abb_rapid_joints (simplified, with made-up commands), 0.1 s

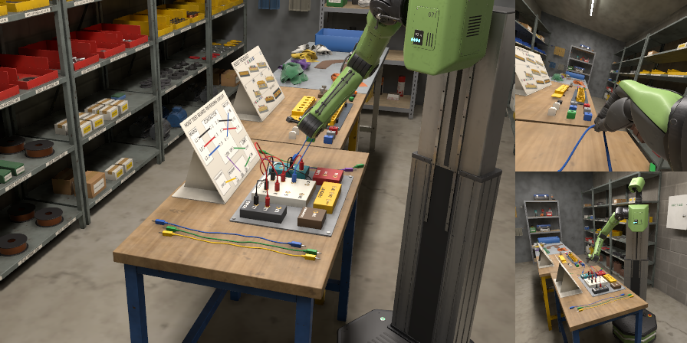R joints -36 38 85 -114 171, -10 -546 932, -38 -53 -76, -82 -19 54, 0, tips 12 36 126, 18 43 123, 6 45 63, -11 43 56. Torso joints 906. Base. Camera 1471 997 1676, -57 -72 -40, -79 61 1
MoveAbsJ [-35.8,38.0,85.4,-114.2,171.0], v10, fine, tool0;
g_MoveTo 0.0;
Set_thumb [11.9,36.2,126.3];
Set_index [18.0,43.4,122.9];
Set_middle [6.0,44.6,62.9];
Set_ring [-10.7,42.9,55.7];
Set_torso [906.3];
Set_base [0.0,0.0,0.0];

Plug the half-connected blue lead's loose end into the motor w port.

MoveAbsJ [-36.5,38.3,84.9,-113.5,171.1], v40, fine, tool0;
Set_thumb [18.1,69.5,113.9];
Set_index [21.3,27.8,114.7];
Set_middle [6.0,44.4,63.6];
Set_ring [-10.2,42.3,56.2];
Set_base [0.1,0.0,0.0];
